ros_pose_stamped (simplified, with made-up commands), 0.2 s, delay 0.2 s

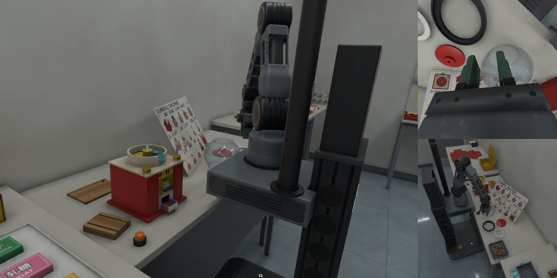R 246 -234 144, 2 3 -100, -65 76 1, 32. Base. Camera -221 855 464, 50 -82 -29, -85 -53 5
pose: {position: {x: 0.2464, y: -0.2341, z: 0.1436}, orientation: {x: -0.345, y: 0.939, z: 0.011, w: 0.014}}
gripper: {position: 0.0318}
base: {forward: 0.0000, left: 0.0000, turn_left: 0.000}

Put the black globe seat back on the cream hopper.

pose: {position: {x: 0.2212, y: -0.2602, z: 0.0863}, orientation: {x: -0.370, y: 0.929, z: 0.004, w: -0.002}}
base: {forward: -0.0001, left: 0.0000, turn_left: 0.000}
